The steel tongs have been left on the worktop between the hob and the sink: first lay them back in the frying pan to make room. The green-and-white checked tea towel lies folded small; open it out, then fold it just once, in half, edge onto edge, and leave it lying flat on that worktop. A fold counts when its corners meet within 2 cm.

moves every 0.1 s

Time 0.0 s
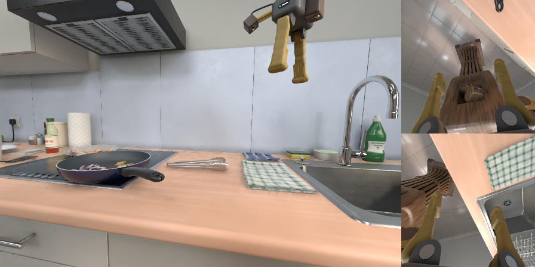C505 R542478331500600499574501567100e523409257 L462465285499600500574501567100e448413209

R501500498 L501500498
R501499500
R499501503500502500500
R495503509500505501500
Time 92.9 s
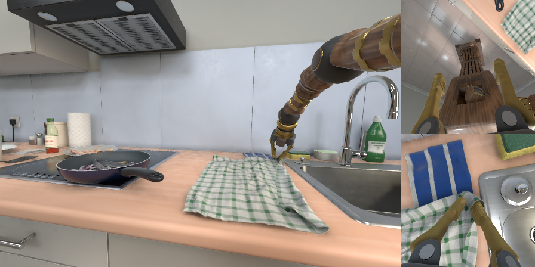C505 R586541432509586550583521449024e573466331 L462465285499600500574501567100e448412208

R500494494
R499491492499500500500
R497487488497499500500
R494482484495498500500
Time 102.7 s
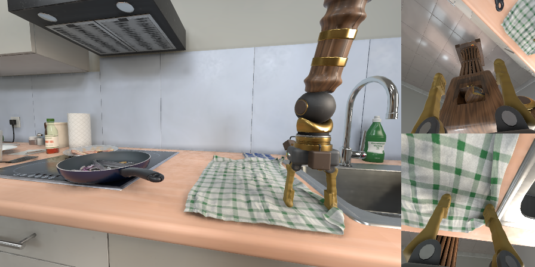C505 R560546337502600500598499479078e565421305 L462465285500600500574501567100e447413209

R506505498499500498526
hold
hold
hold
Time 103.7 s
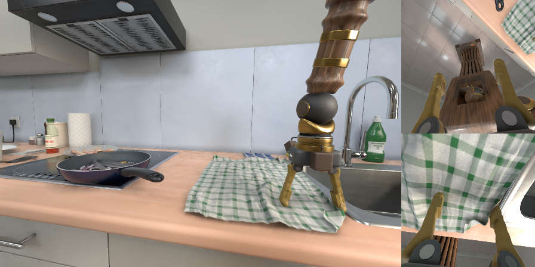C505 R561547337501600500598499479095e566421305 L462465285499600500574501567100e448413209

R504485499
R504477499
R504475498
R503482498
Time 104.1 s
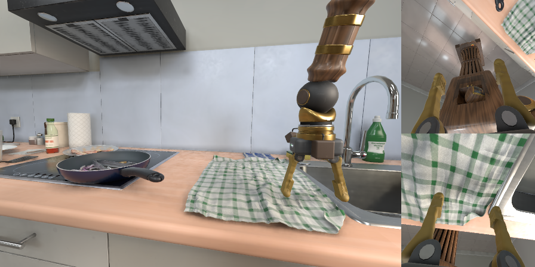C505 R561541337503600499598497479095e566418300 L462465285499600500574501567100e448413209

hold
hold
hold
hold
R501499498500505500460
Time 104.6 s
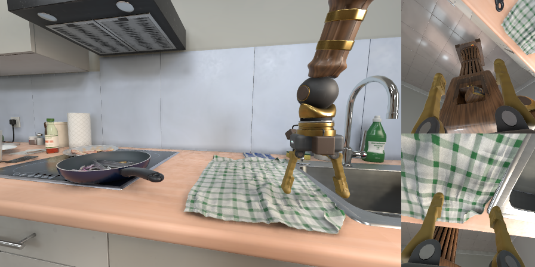C505 R561539337503600499598497479095e566416299 L462465285499600500574501567100e448412209

R499499497501511500460
R497498495501522501460
R495497493501531501460
R494498491501538501460
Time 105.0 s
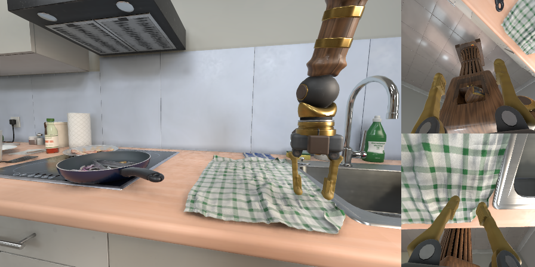C505 R560538335502600499588498453031e563416298 L462465285499600500574501567100e448412208

R494501491501540501470
R494507491500536501500
R496513493500529500500
R498517495499519500500
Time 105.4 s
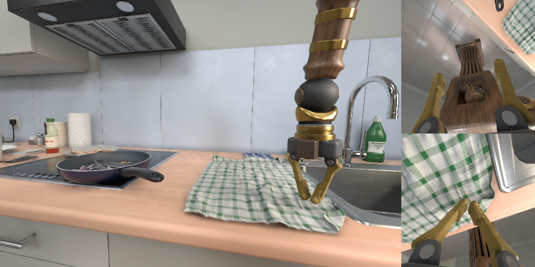C505 R557541333501600499561498421003e557416299 L462465285499600500574501567100e448412209

R500518497
R501515498500504500500
R502510499
R502505499
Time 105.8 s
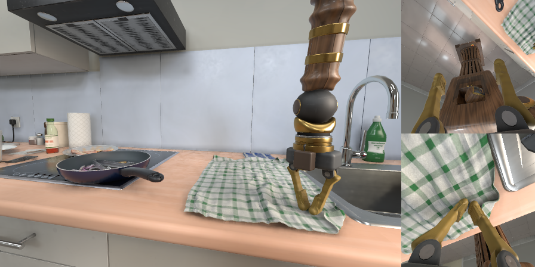C505 R557547332501600498557498418003e556420304 L462465285499600500574501567100e447412208

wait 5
R502500499
hold
hold
hold
R502501499
hold
hold
R502500499
hold
hold
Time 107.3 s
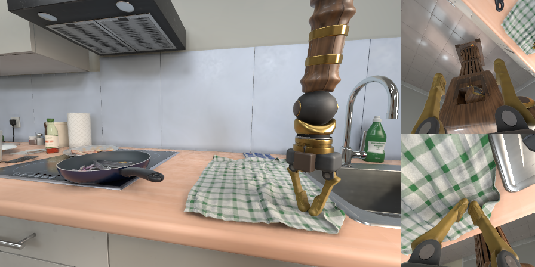C505 R557547332501600498557498418003e557420305 L462465285499600500574501567100e448412209

R511500486500500500540
R519501473500500500540
R523501467499500500540
R521503471499500499540
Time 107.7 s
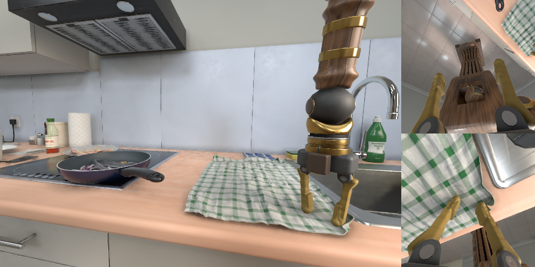C505 R560546328501600499557499418034e561418303 L462465285500600500574501567100e448413209

R514504482499500499540
R508504491499500499531
hold
hold
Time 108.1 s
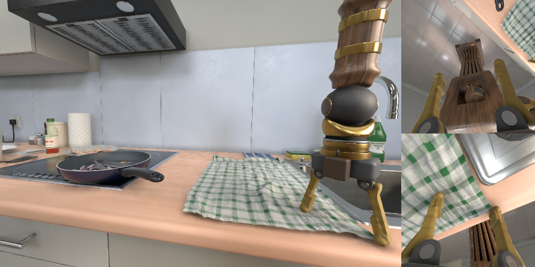C505 R564547322501600499557499418095e564418302 L462465285500600500574501567100e448413209

hold
R503497499
R501491500
R496483504499498499500
R488477507499495499500
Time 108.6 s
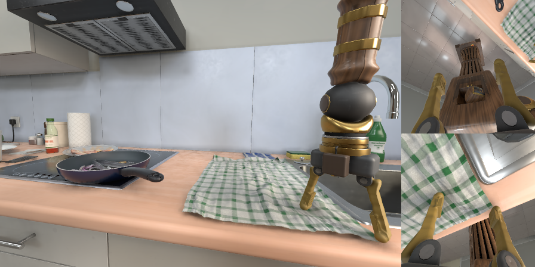C505 R564545322501600498557498418095e562416299 L462465285499600500574501567100e447412208

R475478513500488500500
R462483517500483500500
R450490522500477500500
R442495524500473500500
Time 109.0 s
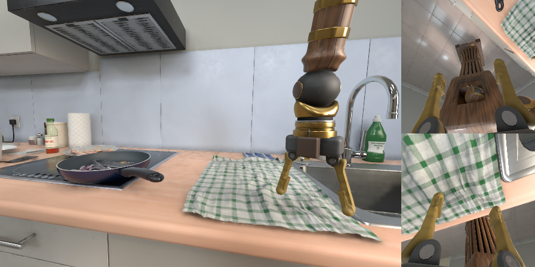C505 R551538328502600499571497430095e552414295 L462465285499600500574501567100e448412209

R437498525500471501500
R436499525500470501500
R439502524500472502500
R444505522500474502500
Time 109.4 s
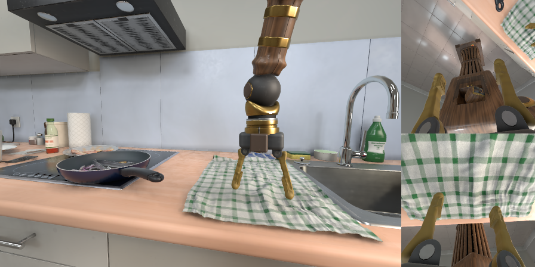C505 R532538336503600499589497455095e540417298 L462465285499600500574501567100e448412208

R456511517500480502500
R469517512501485501500
R484520506
R494520502
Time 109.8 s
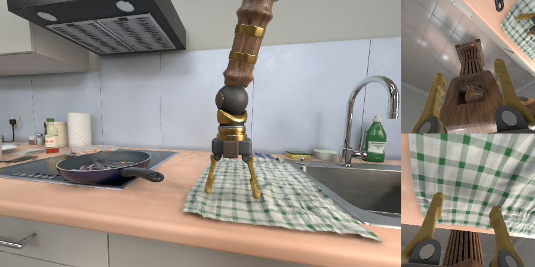C505 R516543342503600499597497478095e533422303 L462465285499600500574501567100e448412208

R499516500
R501510499
hold
R502504499
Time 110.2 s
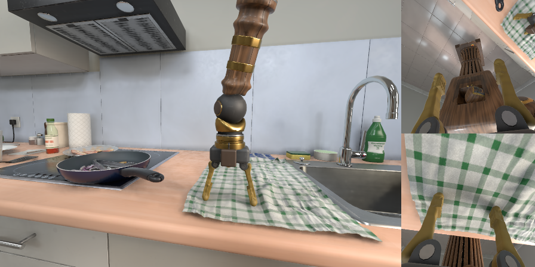C505 R516547342501600500598499478095e533425306 L462465285499600500574501567100e447413209

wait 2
R503503499
R503502499
R502501499
R501501497
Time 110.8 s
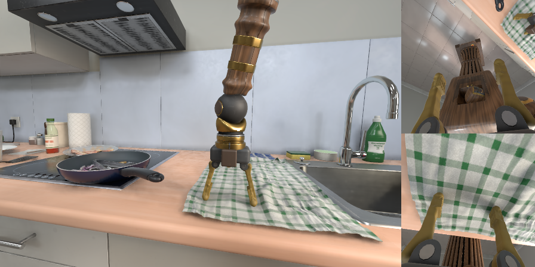C505 R515547342500600500598500478095e533425306 L462465285499600500574501567100e448413209

R498500495
R494500491499499499500
R490501488499498499500
R488501486
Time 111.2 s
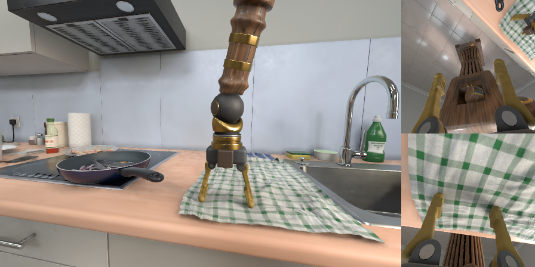C505 R513547340501600500598499479095e532424305 L462465285499600500574501567100e448412209

R487501486500498499500
R490501488
R493501491
R497501494
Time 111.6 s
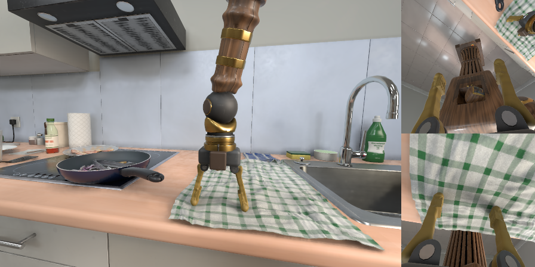C505 R509547336501600500598499481095e528424302 L462465285499600500574501567100e448413209

hold
hold
hold
R503496499500500499465 L501500499500500500460
R504491501 L501500498500500500460
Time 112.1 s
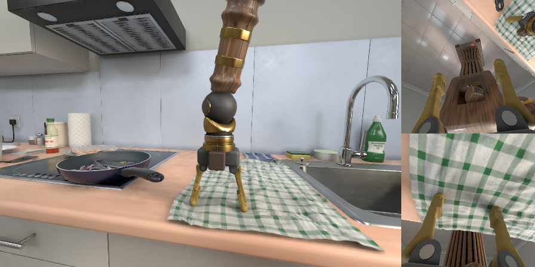C505 R508547336501600500598499481092e528424302 L462465285499600500574501567099e448412209

R506482505500501499500 L501500498500500500460
R507477509501502500500 L501499498500500500460
R506481508 L501499498500500500460e483515518
L502499498500500500461e471522523
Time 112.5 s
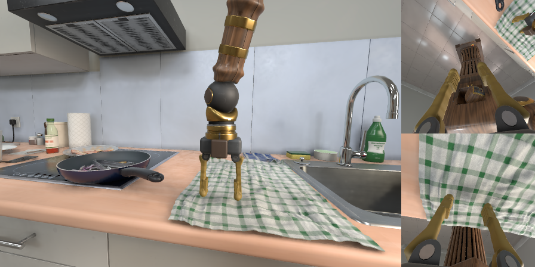C505 R510541338501600501598499479060e531420299 L462465285499600499574501567031e447413209

L501500499e463528526
Le464532528
Le467535529
Le470537530
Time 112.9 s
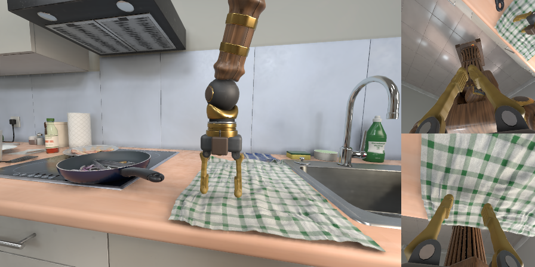C505 R510540339501600501598499479060e531420299 L462465285499600499574501567003e435420214

Le474538530
Le478540531
Le482541531
R502497502501502501500 L502501499e486540529
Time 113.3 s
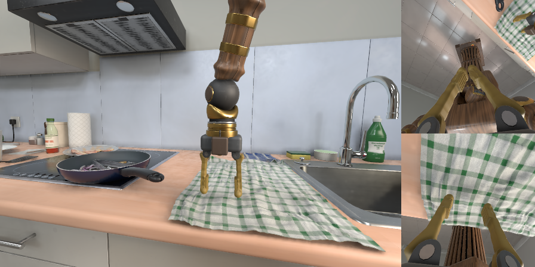C505 R510540339501600501598499479060e531420299 L462465285499600500574501567003e427431222

R505489515504507502500 L504506501502499500500e490532522
R509481530507512504500 L506513504503497499500
R512478545511519507500 L511524509506495498500
R514479555514523509500 L516534514509492496500e489522509
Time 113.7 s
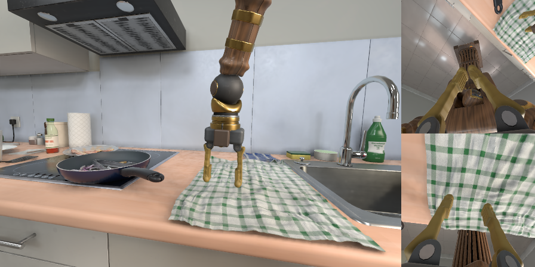C505 R512535348497600508594505467060e534419298 L464469287500600503572498569003e424438226

R515482562516527509500 L520545519512490495500e487527510
R516483564516528509500 L521552523514488494500e487531512
R516484564516528510500 L523556524515487494500e489532512
R516485564517527510500 L524557525515487494500e491532513
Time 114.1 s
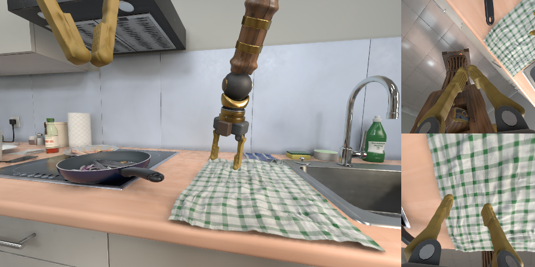C505 R517529370491596528577524441060e538420301 L470486295505598518561483577003e420446228

R514488563517526511500 L525557525515487494500e494532514
R511492562517524512500 L525556525515487494500e498533516
R506497560518521513500 L524554526514487494500e502534518
R504502557518518514500 L525551527512488493500
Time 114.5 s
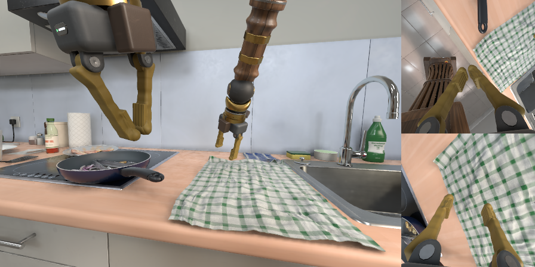C505 R520526392490587548552546428060e539425308 L478506304507593536547465581003e420454233

R501505556518516515500 L526547529510488493500
R499507555518515515500 L526543531508489493500
R499509553518514515500 L525539532507489494500e520535523
R499510549518513514500 L525537533506490494500
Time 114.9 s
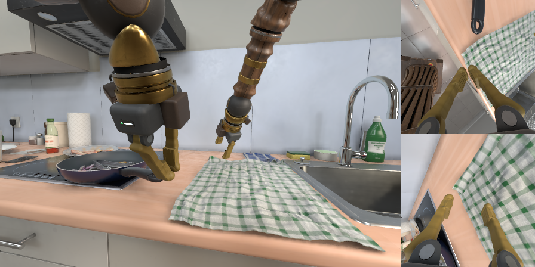C505 R519529412486573567529568432060e543435318 L487522315508588546532454583003e426463241

R501512541515511513500 L524536532505490494500
R502514532512509510500 L523536530505491494500
R502515520508506507500 L519533524504492495500
R501515510 L514530518503494496500e517532511
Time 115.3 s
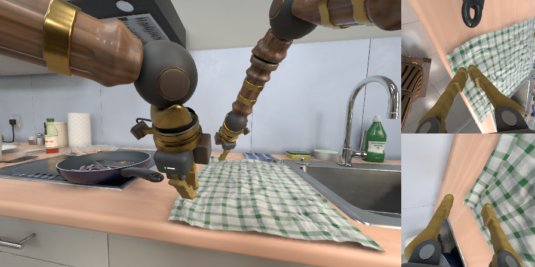C505 R519533424486561578513579440060e546447326 L494533325509585551521448583003e435473248

R502512502 L508525511502496498500e511527507
R503508499 L505521505e506523504
R503503498501500500500 L503515502
L502509500
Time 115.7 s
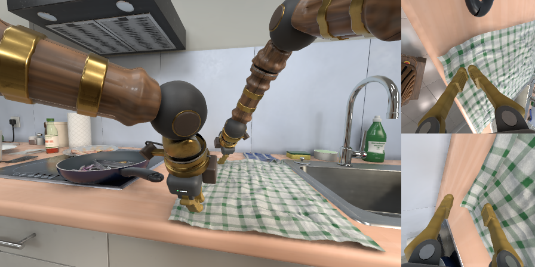C505 R519537426486559580510581442060e547451328 L497543329509584553516446583003e439479250

L500504499
hold
hold
R503499498
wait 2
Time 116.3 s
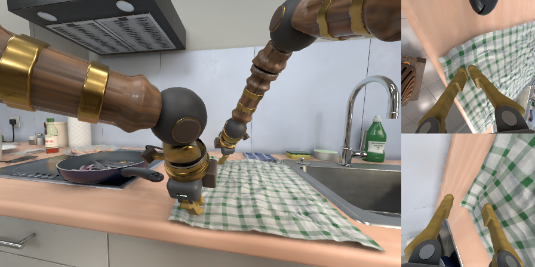C505 R518537426486558580511581443060e548451328 L496544330509584554516446583003e439479250

hold
L501499497
hold
L502499497
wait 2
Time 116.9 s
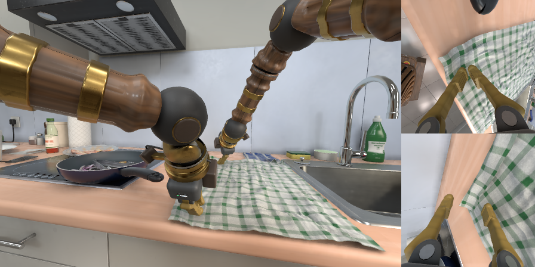C505 R518537426486558580511581443060e548451328 L497544329509584554515446583003e439479250

L501499498
hold
L501501498
R503500498 L501504498
L501506498
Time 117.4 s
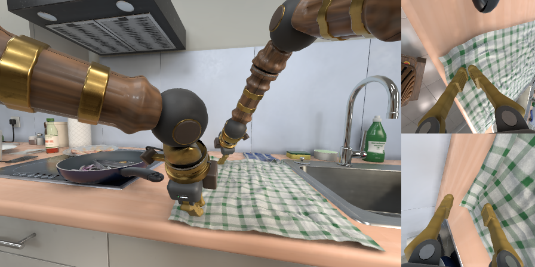C505 R518537426486558580511581443060e547451328 L497545329509584554516446583003e439479250

R504501498 L501505498
L501504498
L501503498
L501503498
R503500499
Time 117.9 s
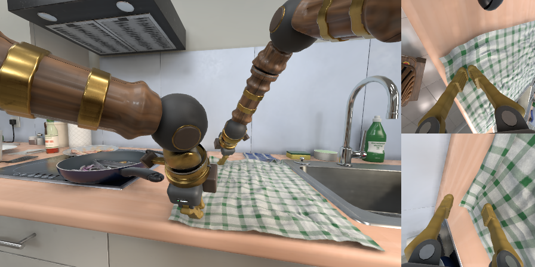C505 R519538426486558580511581443060e548451328 L497546329509584554515445582002e439480250

R503500499500501500500 L501503498
hold
hold
hold
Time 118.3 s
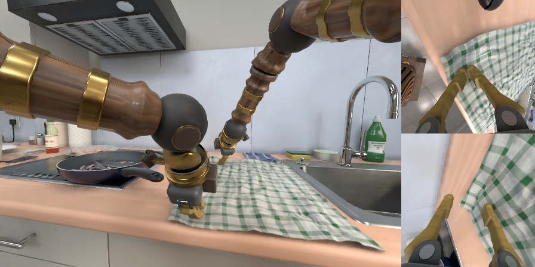C505 R518538426486558580510581442060e547451328 L497546329509584554515445582002e439480250

R504500499
R504501499
hold
R503501498
R503500500
R504500503
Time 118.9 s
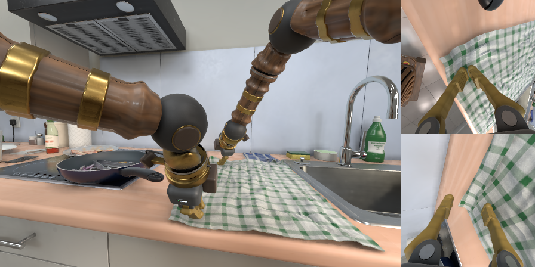C505 R518538426486558580510581443060e547452328 L497546329509584554515445582002e439480250

R505500509
R506500515
R506500519
R507500521
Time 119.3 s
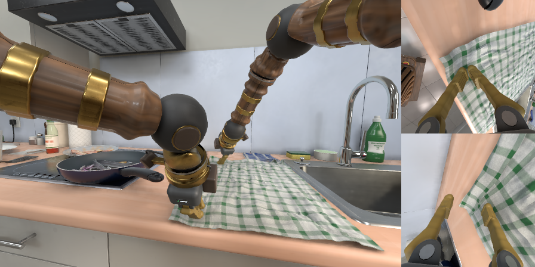C505 R519538431486559580510581442060e546455330 L497546329509584554515445582002e439480250

R507500522
R507500522
R507500521
R507500521
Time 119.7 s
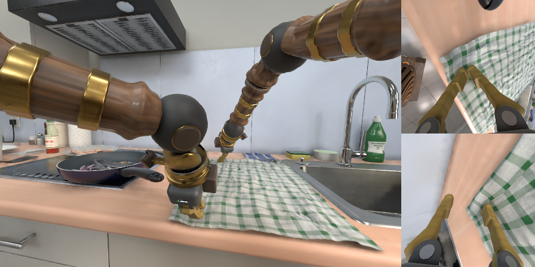C505 R520538439486559580510581442060e544462332 L497546329509584554515445582002e439480250

R508500520
R508499519
R507499514
R506499509500501500500
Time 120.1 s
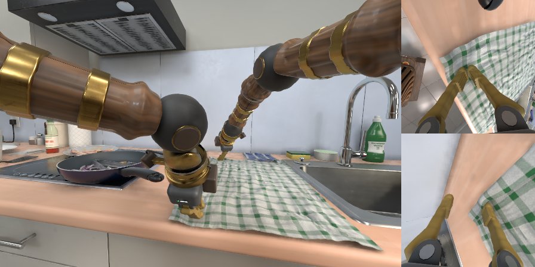C505 R521538446486559580510581442060e541471333 L497546329509584554515445582002e439480250

R506499503
hold
hold
hold
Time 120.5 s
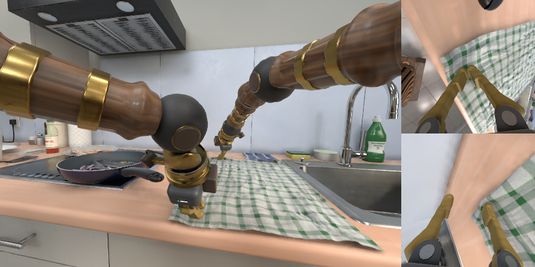C505 R520538449486560579510580441060e539476333 L497546329509584554515445582002e439480250

hold
R509498494
R512498494
R517497495
R522496496502501500500
R527494497502502499500
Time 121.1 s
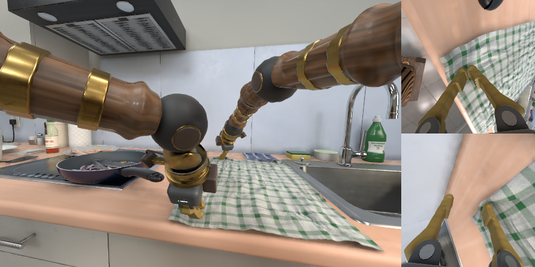C505 R523538450487559579510581442060e542476334 L497546329509584554515445582002e439480250

R531493497502503499500
R534492496502503499500
R536491496502503498500
R538486495501502496500 L500499497
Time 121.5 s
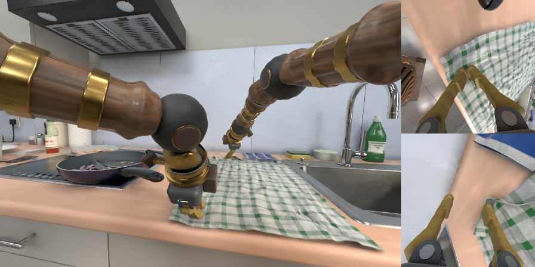C505 R532536451490558581510582443060e546474334 L497546329509584554515445582002e439480250

R537480493499500494500 L500495497
R537475490496498492500 L500485496
R537472488494497489500 L499475495
R539477484491495486500 L497465492499501501500
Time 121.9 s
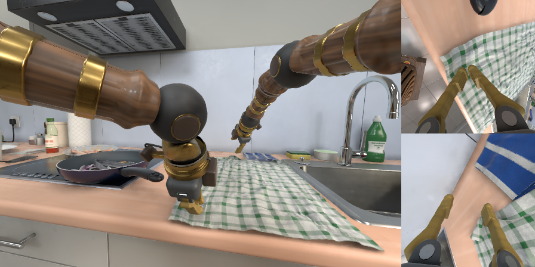C505 R543529450493561579518578441060e551467333 L496542328509584554515446583003e438477249

R540484481489492482500 L493459488498502501500e485483492
R543493477487490479500 L488454481496504502500e481482490
R545498474485489476500 L483451475494506504500
R545501472484488475500 L478450469491509505500
